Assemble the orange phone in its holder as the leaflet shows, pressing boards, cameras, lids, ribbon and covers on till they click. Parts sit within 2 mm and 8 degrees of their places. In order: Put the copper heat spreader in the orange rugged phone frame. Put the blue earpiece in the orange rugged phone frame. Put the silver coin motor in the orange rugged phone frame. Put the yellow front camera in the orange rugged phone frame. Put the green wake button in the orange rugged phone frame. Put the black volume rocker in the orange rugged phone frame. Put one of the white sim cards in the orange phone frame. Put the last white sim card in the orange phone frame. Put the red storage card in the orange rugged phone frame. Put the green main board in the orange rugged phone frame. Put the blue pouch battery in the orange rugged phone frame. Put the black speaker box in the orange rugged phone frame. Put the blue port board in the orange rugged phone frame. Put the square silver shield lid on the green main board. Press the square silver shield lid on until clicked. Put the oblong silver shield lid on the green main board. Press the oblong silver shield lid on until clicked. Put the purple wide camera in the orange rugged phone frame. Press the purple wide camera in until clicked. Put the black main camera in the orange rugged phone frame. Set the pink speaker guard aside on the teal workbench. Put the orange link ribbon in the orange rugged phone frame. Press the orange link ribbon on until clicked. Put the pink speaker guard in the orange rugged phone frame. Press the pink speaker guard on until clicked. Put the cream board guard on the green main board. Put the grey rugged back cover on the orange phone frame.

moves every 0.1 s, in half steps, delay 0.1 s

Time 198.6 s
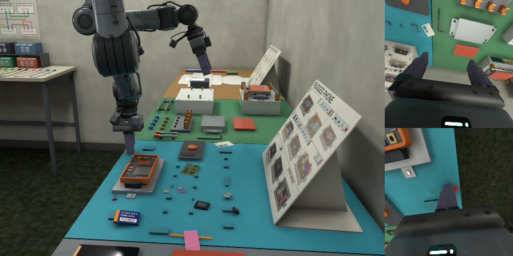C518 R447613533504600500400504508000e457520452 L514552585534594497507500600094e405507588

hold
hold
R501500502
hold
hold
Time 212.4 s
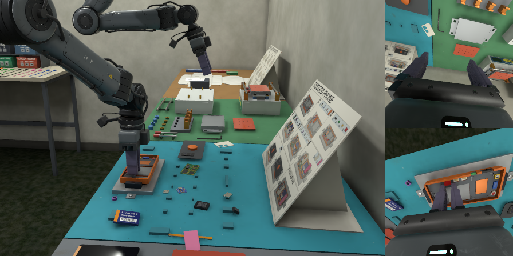C518 R458606480500600500511500599018e424501413 L514552585534594497507500600094e405507588

R500498500
R500494500e507496493
R500488500
R502482499
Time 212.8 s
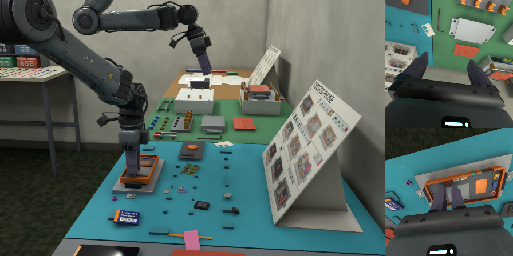C518 R458605480500600500511500599018e425500412 L514552585534594497507500600094e405507588

R509482506
R530486515500498500500
R545490522500494500500
R544496520
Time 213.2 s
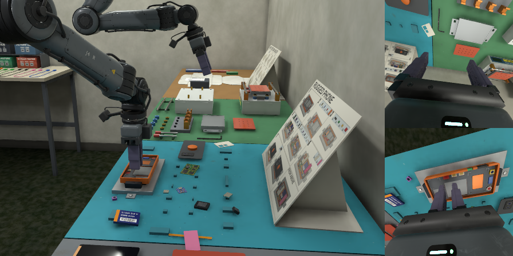C518 R463602482500600500510500600018e425502415 L514552585534594497507500600094e405507588

R529498513500496500500
R513498508
R503500500
hold
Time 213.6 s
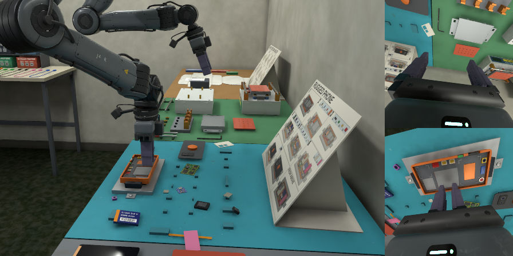C518 R468601485500600500507500600018e426504417 L514552585534594497507500600094e405507588

hold
R510500503500504500500
R525500507503506500500
R554502518506512498500
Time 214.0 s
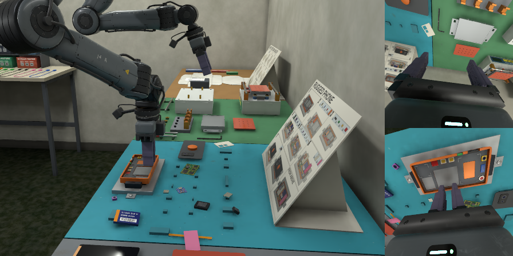C518 R470601485500600501510499600018e425506419 L514552585534594497507500600094e405507588

R581502523508518497500
R598502531510522497500e518540563
R601502531510522497500
R600502529510522497500
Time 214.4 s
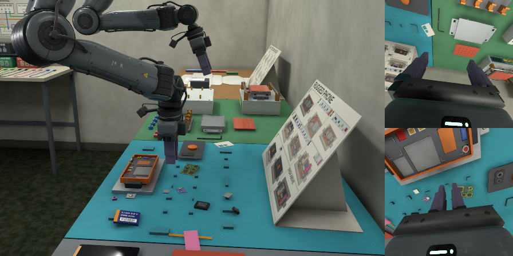C518 R490602492503600508525492597018e429514432 L514552585534594498507500600094e405507588

R589502528509520499500
R563500519506514498500
R534500510504508499500
R512500503
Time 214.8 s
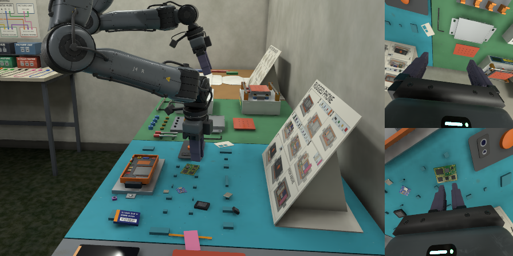C518 R504602496505599512535487593018e434518441 L514552585534594498507500600094e405506588

hold
hold
hold
R490510503
R479520508
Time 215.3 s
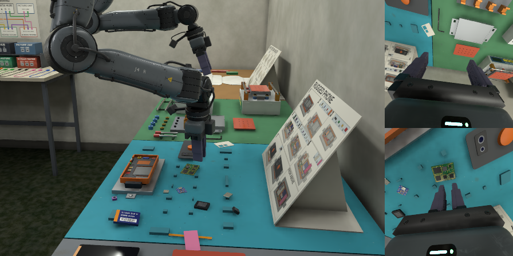C518 R505602497505599513535486592018e434518442 L514552585534594497507500600094e405507588

R469530512
R466534514
R474530511
R486520505
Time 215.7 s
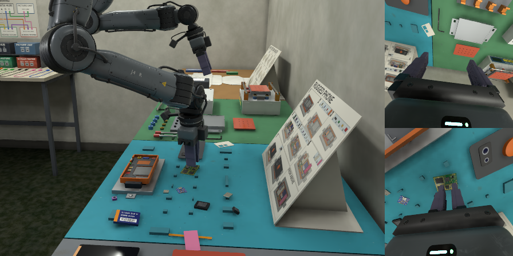C518 R498609499505599513535486593018e434517440 L514552585534594497507500600094e405507588

R497512502
R500508503
hold
hold
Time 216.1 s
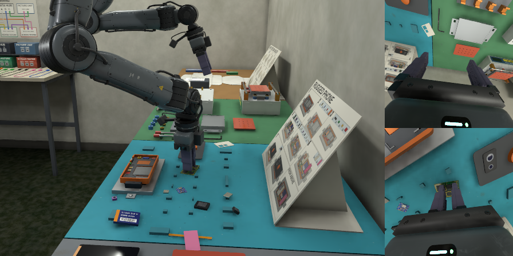C518 R497612500505599513535486593018e434518440 L514552585534594497507500600094e405507588

hold
hold
hold
R498500501
hold
hold
hold
R500500500500500500482
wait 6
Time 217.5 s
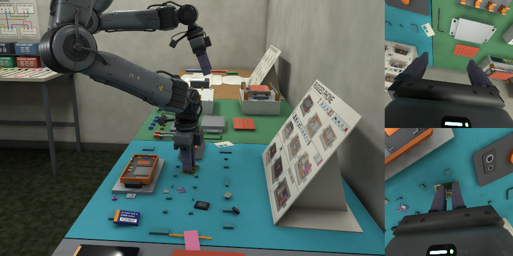C518 R497612500505599513535486593011e434518440 L514552585534594497507500600094e405507588

hold
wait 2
R500496500
R500490500
R499478498
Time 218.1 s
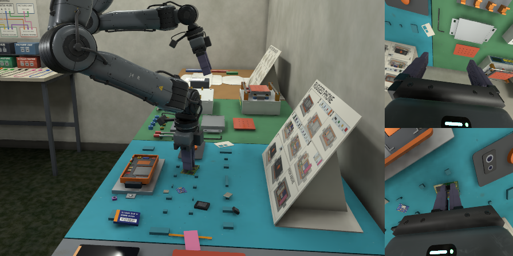C518 R497611500505599513535486593010e434517440 L514552585534594497507500600094e405507588

R500466497
R500460497e490496493
R497460500499496498500e490496493
R490468500499486498500e491496491
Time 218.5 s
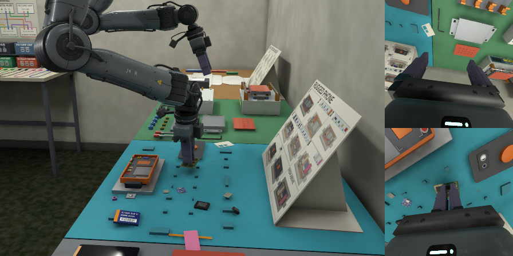C518 R497605500505599513535486593010e432517439 L514552585534594497507500600094e405507588

R478484501496472498500
R469496498495452496500
R459500497494434495500
R447502498491422494500
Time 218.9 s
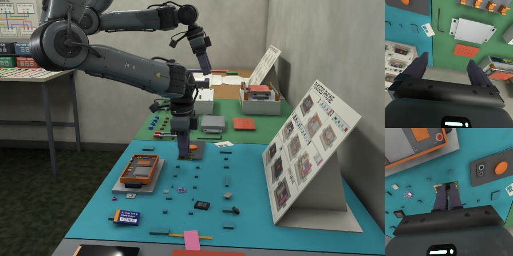C518 R491600499505599511507488599010e434514431 L514552585534594497507500600094e405507588

R442502497491414494500
R442502497490412497500
R442502497492412499500
R442502497492412499500
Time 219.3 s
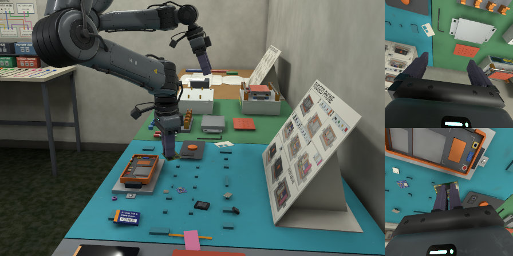C518 R479601499503600506445496583010e443510422 L514552585534594497507500600094e405507588

R440502496493412500500e553486477
R444502498494418499500
R453504499496426501500
R459506497495442503500
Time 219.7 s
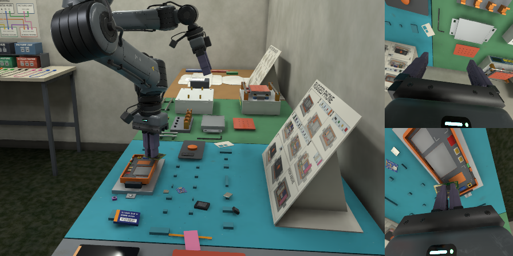C518 R466601498501600502406500533010e454507418 L514552585534594497507500600094e405507588

R474508499497462502500
R487508499498480501500
R496506501500492500500
R497504502
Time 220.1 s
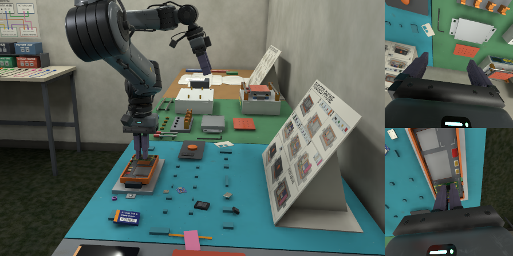C518 R461603497500600500400499508010e456507419 L514552585534594497507500600094e405507588

hold
hold
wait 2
R500500497
R500502497
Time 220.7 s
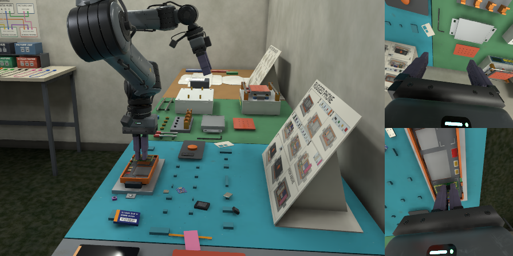C518 R461603498500600500400500508010e457507419 L514552585534594497507500600094e405507588

R500504497
R500504500
R500508500
R500510500
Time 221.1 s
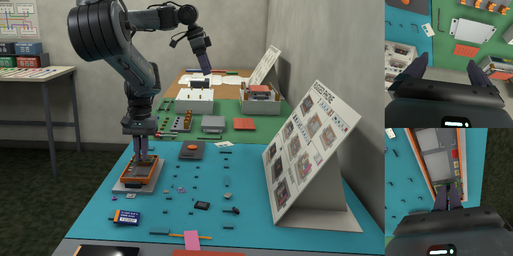C518 R461604497500600500400500508010e457507419 L514552585534594497507500600094e405507588

R500510500
R500510500
R500512500
R499510498
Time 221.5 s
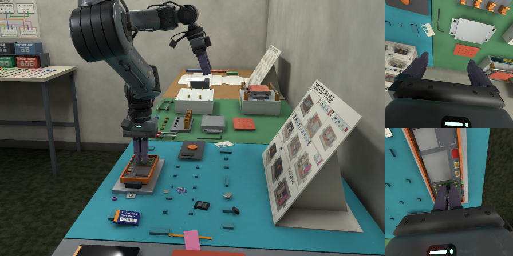C518 R461606497500600500400500508010e458508420 L514552585534594497507500600094e405507588

R499512498
R499512498
hold
hold
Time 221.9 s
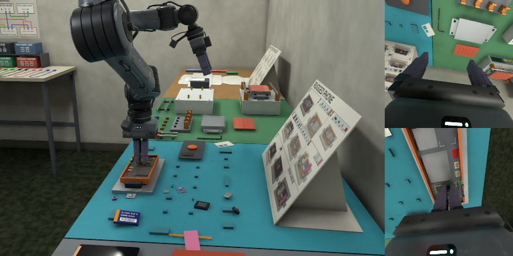C518 R461606497500600500400500508010e458508420 L514552585534594497507500600094e405507588

R499508498
R499506498
R499504498
R499502498
hold
R499500498
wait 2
R499500498500500500510
R499500498500500500504
hold
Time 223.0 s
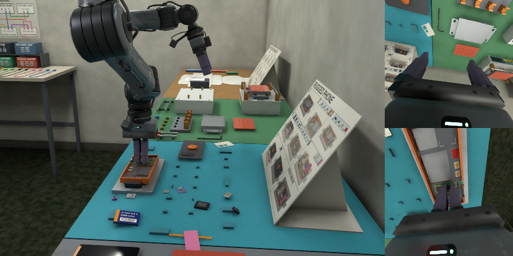C518 R461606497500600500400500508017e457508420 L514552585534594497507500600094e405507588

hold
R501498502
R501494502
R500488500
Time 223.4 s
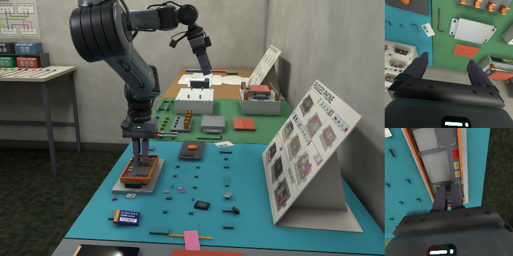C518 R461606497500600500400500508014e457508419 L514552585534594497507500600094e405507588

R500484500
R501484494
R500486486
R500492463500498503500
